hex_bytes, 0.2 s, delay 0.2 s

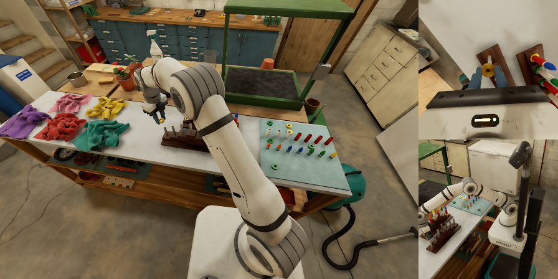R -243 546 557, 1 100 -1, 55 0 84, 29. Base. Camera 707, 0 79 62, 100 0 0

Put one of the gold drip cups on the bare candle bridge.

800800800800800800FFF800800800
